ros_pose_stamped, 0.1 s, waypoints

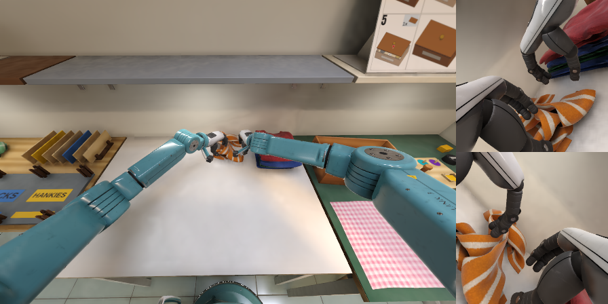R 679 -72 838, 27 5 -96, 95 16 27, 45, tips 15 17 125, 21 77 126, 4 77 126. L 664 33 839, 24 -18 -95, -77 56 -30, 45, tips 15 -17 124, 21 -77 126, 4 -78 126. Base. Head 0 46. Camera 159 0 1338, 70 0 -72, 0 -100 0
right_pose: {position: {x: 0.6785, y: -0.0716, z: 0.8377}, orientation: {x: 0.641, y: 0.755, z: 0.104, w: 0.087}}
right_gripper: {position: 0.0454}
right_thumb: {thumb_x: 0.0153, thumb_y: 0.0166, thumb_z: 0.1245}
right_index: {index_x: 0.0209, index_y: 0.0769, index_z: 0.1257}
right_middle: {middle_x: 0.0042, middle_y: 0.0772, middle_z: 0.1256}
left_pose: {position: {x: 0.6644, y: 0.0327, z: 0.8394}, orientation: {x: -0.449, y: 0.880, z: -0.138, w: 0.068}}
left_gripper: {position: 0.0454}
left_thumb: {thumb_x: 0.0151, thumb_y: -0.0168, thumb_z: 0.1244}
left_index: {index_x: 0.0209, index_y: -0.0769, index_z: 0.1256}
left_middle: {middle_x: 0.0044, middle_y: -0.0775, middle_z: 0.1257}
base: {forward: 0.0000, left: 0.0000, turn_left: 0.000}
head: {pan: -0.001, tilt: 0.799}

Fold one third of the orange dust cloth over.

right_pose: {position: {x: 0.6832, y: -0.0707, z: 0.8332}, orientation: {x: 0.642, y: 0.751, z: 0.116, w: 0.100}}
right_thumb: {thumb_x: 0.0154, thumb_y: 0.0170, thumb_z: 0.1245}
right_index: {index_x: 0.0209, index_y: 0.0768, index_z: 0.1256}
right_middle: {middle_x: 0.0042, middle_y: 0.0766, middle_z: 0.1255}
left_pose: {position: {x: 0.6677, y: 0.0298, z: 0.8346}, orientation: {x: -0.458, y: 0.871, z: -0.157, w: 0.082}}
left_gripper: {position: 0.0453}
left_thumb: {thumb_x: 0.0152, thumb_y: -0.0167, thumb_z: 0.1244}
left_index: {index_x: 0.0208, index_y: -0.0764, index_z: 0.1255}
left_middle: {middle_x: 0.0045, middle_y: -0.0769, middle_z: 0.1256}
base: {forward: 0.0000, left: -0.0001, turn_left: 0.000}
head: {pan: -0.001, tilt: 0.796}
